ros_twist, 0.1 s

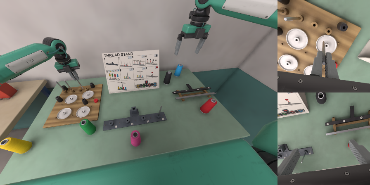R 585 -351 1102, 0 0 -100, 0 -100 0, 110. L 684 324 929, 2 0 -100, 23 -97 0, 7. Base. Camera 134 -13 1325, 66 -11 -74, -16 -99 0

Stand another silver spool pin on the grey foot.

right_twist: {linear: {x: 0.000, y: 0.000, z: 0.000}, angular: {x: 0.00, y: 0.00, z: 0.00}}
right_gripper: {position: 0.110}
left_twist: {linear: {x: -0.134, y: -0.197, z: 0.023}, angular: {x: 0.03, y: -0.01, z: -0.11}}
left_gripper: {position: 0.000}
cmd_vel: {linear: {x: 0.000, y: 0.000}, angular: {z: 0.00}}
